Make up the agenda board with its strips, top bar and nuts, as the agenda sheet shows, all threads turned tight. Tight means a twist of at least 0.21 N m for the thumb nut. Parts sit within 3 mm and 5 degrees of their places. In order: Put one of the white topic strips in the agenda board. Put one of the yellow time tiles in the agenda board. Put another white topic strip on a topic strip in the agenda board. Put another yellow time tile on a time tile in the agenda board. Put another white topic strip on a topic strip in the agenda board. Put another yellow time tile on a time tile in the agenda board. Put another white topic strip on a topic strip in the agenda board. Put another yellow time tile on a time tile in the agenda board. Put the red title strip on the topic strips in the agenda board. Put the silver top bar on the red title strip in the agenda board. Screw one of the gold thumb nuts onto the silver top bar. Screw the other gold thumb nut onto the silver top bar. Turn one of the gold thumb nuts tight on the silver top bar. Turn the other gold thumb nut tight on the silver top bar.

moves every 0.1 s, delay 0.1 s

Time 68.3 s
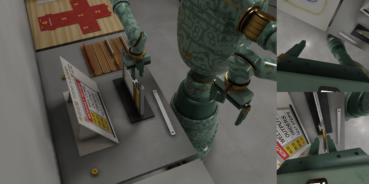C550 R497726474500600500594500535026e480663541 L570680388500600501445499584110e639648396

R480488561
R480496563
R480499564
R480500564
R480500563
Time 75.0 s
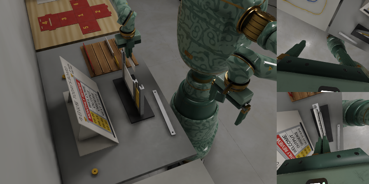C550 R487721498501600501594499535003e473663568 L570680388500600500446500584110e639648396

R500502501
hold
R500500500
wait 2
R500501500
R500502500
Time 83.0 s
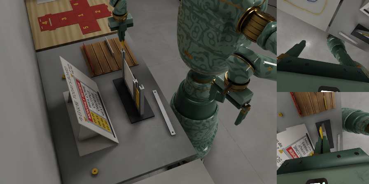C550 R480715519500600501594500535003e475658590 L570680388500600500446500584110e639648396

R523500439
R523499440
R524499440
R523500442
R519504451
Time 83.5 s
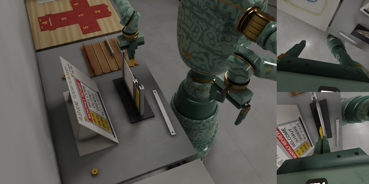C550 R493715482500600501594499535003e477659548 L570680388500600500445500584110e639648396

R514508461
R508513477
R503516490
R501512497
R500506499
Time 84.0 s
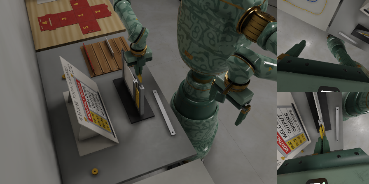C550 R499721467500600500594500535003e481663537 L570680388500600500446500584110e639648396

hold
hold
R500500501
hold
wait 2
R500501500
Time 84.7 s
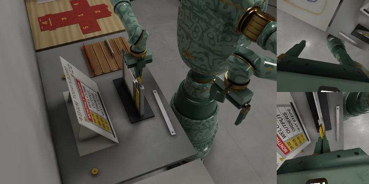C550 R499722467500600500594500535003e481663537 L570680388500600500445499584110e639648396

R500503500
R500505500e501507500
R500507500
R501509500
R501511500
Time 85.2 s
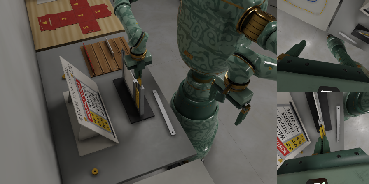C550 R499726467500600500594500535003e482666537 L570680388500600500445499584110e639648396

R500514499
R500518499
R501520500
R501519500
R501522501
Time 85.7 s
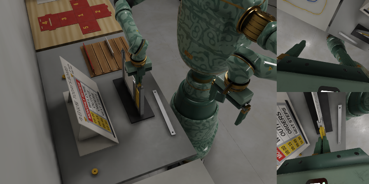C550 R499736467500600500594500535003e483672536 L570680388500600500445499584110e639648396

R500523501
R500519501
R500513500
R500506501
R500501501
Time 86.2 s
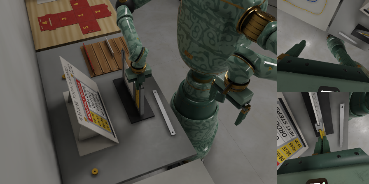C550 R499745467500600500594500535003e484677536 L570680388500600500445499584110e639648396

hold
hold
R500499500500500500523
hold
hold
hold
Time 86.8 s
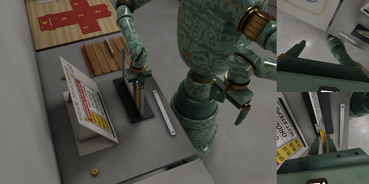C550 R499744467500600500594500535026e484677536 L570680388500600500445499584110e639648396

R500491501
R500475501
R496460508
R491451520e486473520
R483456534
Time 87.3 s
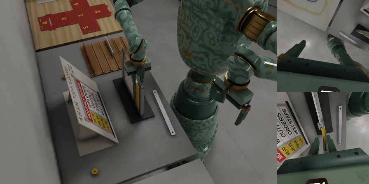C550 R497729471500600500594501535026e480668541 L570680388500600501445499584110e639648396

R477472548
R473487556
R471496559
R471499560
R470500561
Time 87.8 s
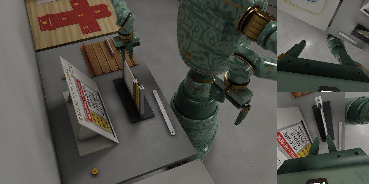C550 R482721500500600499594501535026e473662572 L570680388500600501445499584110e639648396

R470501560
R470503560
R468506558
R465511555
R463518551
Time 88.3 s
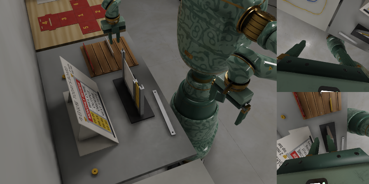C550 R467723529500600499594500535026e477660597 L570680388500600500445499584110e639648396

R461525546
R459532539
R458538530
R458544521
R459549514
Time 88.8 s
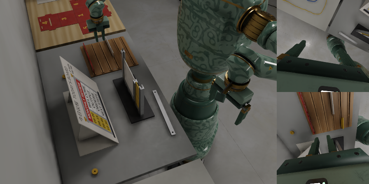C550 R443742551501600500594499535026e482666607 L570680388500600500445499584110e639648396

R462552508
R466553502
R474548499
R487538499
R495525499
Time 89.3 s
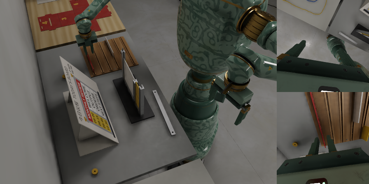C550 R427768554501600500594499535026e479680591 L570680388500600500446500584110e639648396

R499512499
R500504499
hold
hold
R500500500
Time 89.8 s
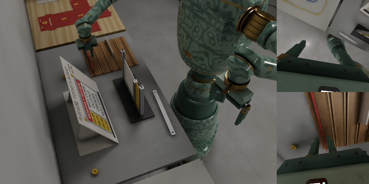C550 R427772553500600500594500535026e479682589 L570680388500600500445499584110e639648396

hold
hold
R501509500
R501518499
R501520500
R501517500
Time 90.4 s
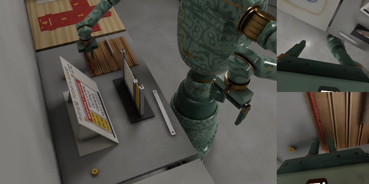C550 R427778553501600500594499535026e480686585 L570680388500600500445499584110e639648396

R501510500500501501500
hold
hold
R500499500500500500474
hold
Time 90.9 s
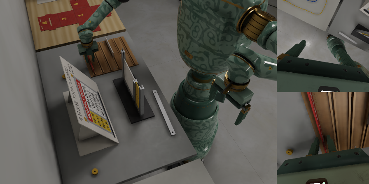C550 R427781553500600500594500534024e480688584 L570680388500600500445499584110e639648396

hold
hold
hold
hold
R500483501
R502465501
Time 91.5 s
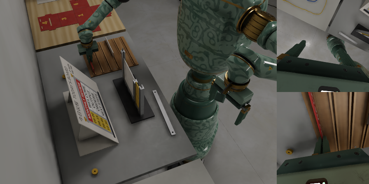C550 R427778553500600500594500534003e480686586 L570680388500600500445499584110e639648396

R510453503
R519445506
R527443509
R532444510
R533445509
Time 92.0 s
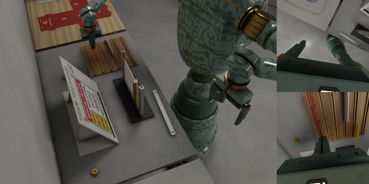C550 R436752556499600500594501534003e481672603 L570680388500600500445499584110e639648396

R533445508
R534446504
R536449496
R538456482
R538464468
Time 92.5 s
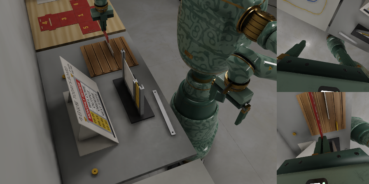C550 R457722554499600500594501534003e489659619 L570680388500600500445500584110e639648396

R535477455
R531489446500499499500
R529496442
R528498441
R528499442
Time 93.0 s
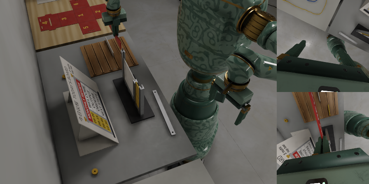C550 R472715529500600501594500534003e480659603 L570680388500600500445500584110e639648396

R527500441
R527500440
R527499441
R527499442
R526500444
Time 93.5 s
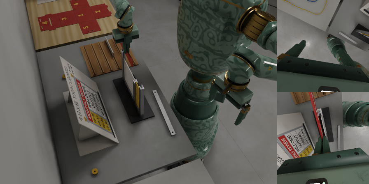C550 R488715494500600501594500534003e474660564 L570680388500600500445500584110e639648396

R522503453
R516507465
R509512480
R503516493
R500513499500500499500
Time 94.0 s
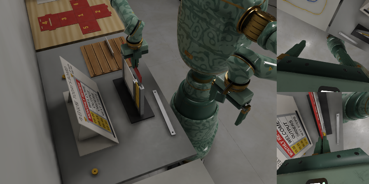C550 R495719478500600500594500534003e477662548 L570680388500600500445499584110e639648396

R500506500
R501501500500500500500
R501500501
R500500501
hold
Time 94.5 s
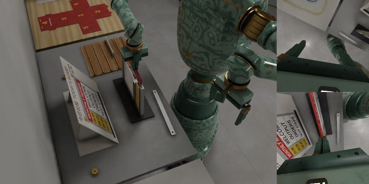C550 R495722478500600500594500534003e477665547 L570680388500600500445499584110e639648396

hold
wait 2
R500501501
R500503501
R500505501
R500505500
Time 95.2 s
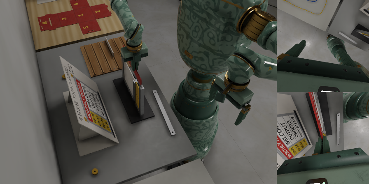C550 R495723478500600500594500535003e477666548 L570680388500600500445499584110e639648396

R500504500
R500504501
R500505501
R501505500
R501505500
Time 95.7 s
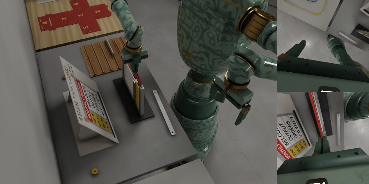C550 R494726478500600500594500535003e478667548 L570680388500600500445499584110e639648396

R500505500
R500504501
R500504501
R500505500
R500505500
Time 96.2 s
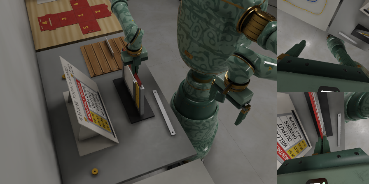C550 R494729478500600500594500535003e478669548 L570680388500600500445499584110e639648396

R501504501
R501505501
R500505500
R500505500
R501504500
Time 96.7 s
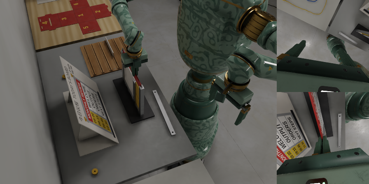C550 R495732478500600501594500535003e478671547 L570680388500600500445499584110e639648396

R500504501
R500505501
R500504501
hold
hold
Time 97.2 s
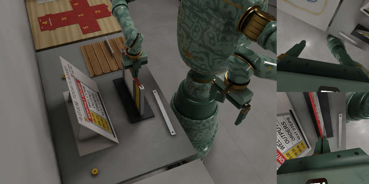C550 R495735478500600501594500535003e478672548 L570680388500600500445499584110e639648396

hold
R501500500500500499527 L496511508500504500460
R500497501500500499540 L491525517500510500460
R498484504500500500532 L486536524500516500460
R496471511 L484542529500520500469
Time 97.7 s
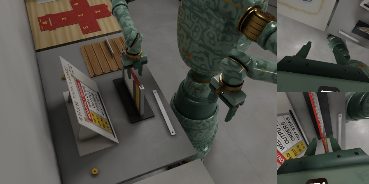C550 R494732479501600500594499534046e478670548 L566690394500600500458500591066e637650395

R489468529 L483546532500527500500
R482472547 L482546532500532500500
R479474555500500500500 L481547533500534501500
R478475557 L482547533500535501500
R478475557 L483547532500535500500
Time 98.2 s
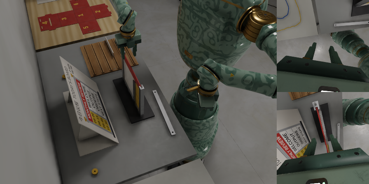C550 R485716502500600499594500535046e473660574 L556716411500600500515500599043e627658393

R479475556501500500500 L483547532500534500500
R479475556 L482548532500534501500
R480476554 L482548532500534501500
R484481544501500500500 L482547532500534500500
R488486531 L482547531500534500500
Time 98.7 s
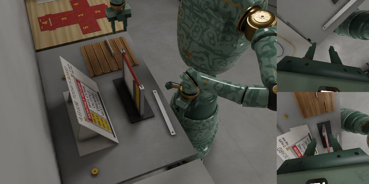C550 R475704531500600499594500535046e480653603 L547743429501600500572499569043e609673394

R493493516 L482548531500531501500
R498498506 L482549531500528501500e469531516
L483546529500522501500
L485542527500515501500
L490535519500508501500
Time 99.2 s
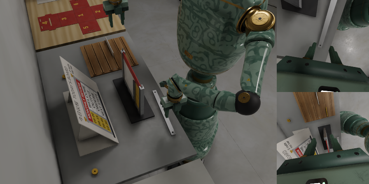C550 R473702535500600500594500535046e481652606 L538766444500600500595499532043e595687401

L495526509
L498514503
L500506501
hold
L500500500
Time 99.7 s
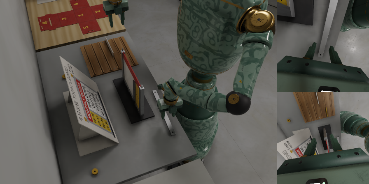C550 R473702535500600500594500535046e481652606 L536776448500600500596500528043e591695407

hold
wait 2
L500508505
L500516509500499499500
L500519508
L500518505
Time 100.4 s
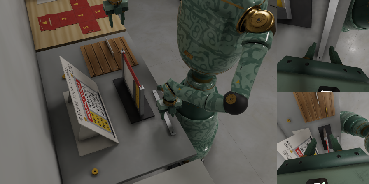C550 R473702535500600500594500535046e481652606 L536782451501600500596499529043e589698410

L500517502
L501515500
L501508500
hold
L500500500
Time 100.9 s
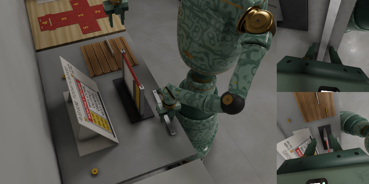C550 R473702535500600500594500535046e481652606 L536788451500600500596499529043e589702412

hold
L500500500500499500460
L501500501500499500460
L501499501500500500460
L500499500500501500478
hold
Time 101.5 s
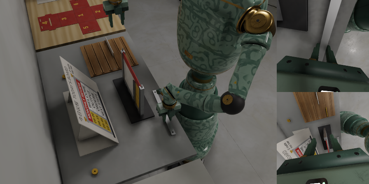C550 R473702535500600500594500535046e481652606 L536788451501600500596499529021e589702412

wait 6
L501499500
hold
hold
hold
L500481500
L500462500
L499448500500499501500
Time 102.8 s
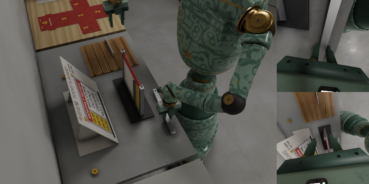C550 R473702535500600500594500535046e481652606 L536780451500600500596500529021e589698409

L499438501
L500433501
L500433500500499499500
L499433500500498499500
L499432501
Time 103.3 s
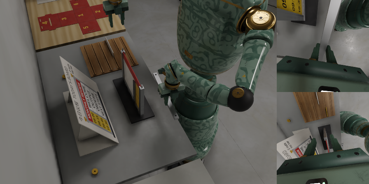C550 R473702535500600500594500535046e481652606 L536745451500600500595501531021e587678401

L496434503501499500500
L489439506
L472456515500499499500
L453474524500498499500
L442488529
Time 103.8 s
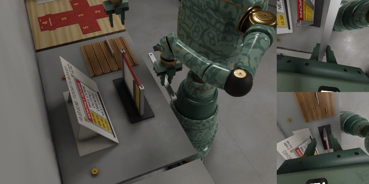C550 R473702535500600500594500535046e481652606 L524719457501600500594499533021e574660405

L441496530500499501500
L443498530
L446499528
L460504521501500502500
L475509513
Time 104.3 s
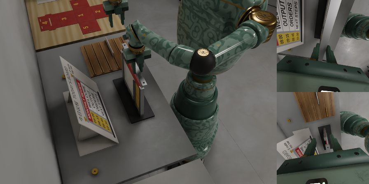C550 R473702535500600500594500535046e481652606 L497718471502600499594499534021e554660424

L488507506
L495502502
R501499500
hold
hold
hold
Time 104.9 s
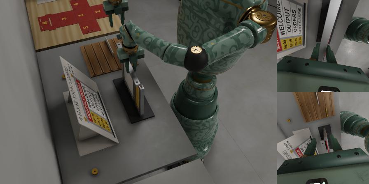C550 R473702535500600500594500535046e481652606 L491721474500600500594500534021e550663431

hold
L509499504501499500500
L516500507501498500500
L514501505
L507502502
L502503501
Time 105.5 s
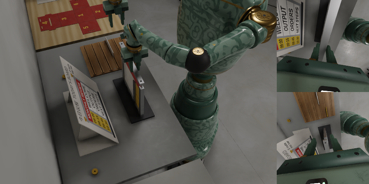C550 R473702535500600500594500535046e481652606 L496721476500600500593500536021e551662428

L501504501
L501504500
L501503500
L500504500
L500505500
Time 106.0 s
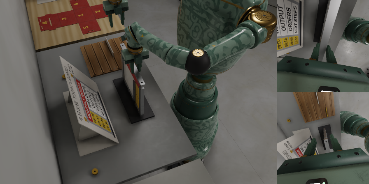C550 R473702535500600500594500535046e481652606 L497724476500600500593499536021e551664428

L500506500
L501507500
L501507501
L501505501
L500504500
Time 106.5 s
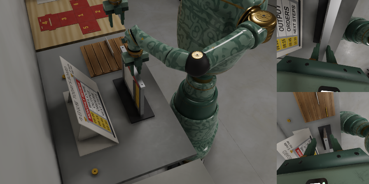C550 R473702535500600500594500535046e481652606 L497728476500600501593499536021e552667429

L500503500
hold
L501500500
hold
hold
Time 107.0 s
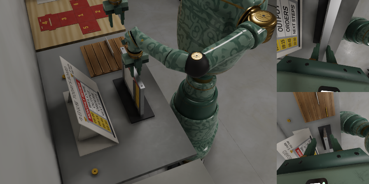C550 R473702535500600500594500535046e481652606 L496730476500600500593499536021e552668429

L501500501
hold
hold
L500500500
hold
hold
L501501500500500500522
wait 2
L500499500
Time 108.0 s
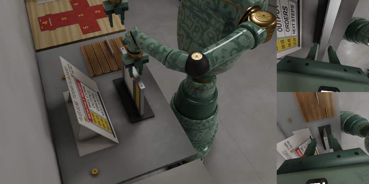C550 R473702535500600500594500535046e481652606 L497730476501600501593499536043e552668429

L501491500
L502478499
L509468491
L521464481500500500503
L530462473
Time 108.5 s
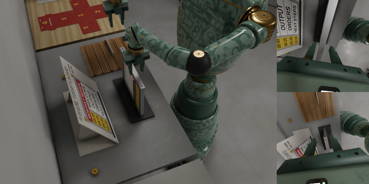C550 R473702535500600500594500535046e481652606 L499720473500600500593500536043e555660423

L533462470
L534464470
L534464469499500499500
L534464470e537478475
Re500499501 L533464470e537480479
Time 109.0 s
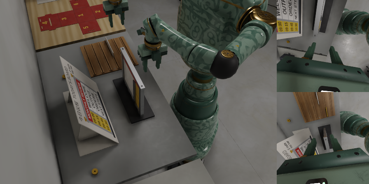C550 R473702535500600500594500535046e481652606 L517700457499600500593501536046e574646406

L529469474500499499500
L522477481
L514485488
hold
L501499499
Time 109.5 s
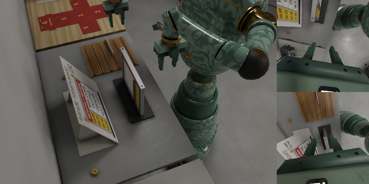C550 R473702535500600500594500535046e481652606 L529687446499600500593500537046e586640401

hold
hold
B501500499
B504500496
B509499492
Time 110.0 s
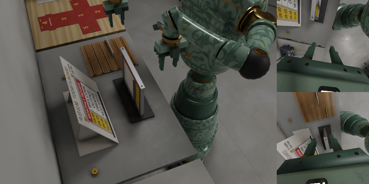C550 R473702535500600500594500534046e481652606 L529687446500600500593500536046e584640401

L499500499 B513499488
B517499484
B520498480
B523497478
B525497476
